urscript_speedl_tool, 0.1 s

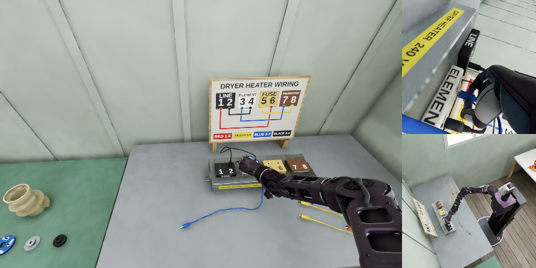R 194 618 506, 14 43 89, -98 -8 19, 1, tips 13 29 89, 16 48 91, 5 38 52, -8 36 47, -18 35 43. Base. Head -3 42. Camera 1537, 0 67 74, 100 0 0

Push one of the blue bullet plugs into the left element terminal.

speedl(in_tool([0.014, -0.005, 0.006, -0.03, -0.01, 0.06]), a=5)
rq_move(255)
set_thumb([0.000, 0.000, 0.000])
set_index([0.000, 0.000, 0.000])
set_middle([0.000, 0.000, 0.000])
set_ring([0.000, 0.000, 0.000])
set_little([0.000, 0.000, 0.000])
set_base([0.000, 0.000, 0.00])
set_head([0.00, 0.00])
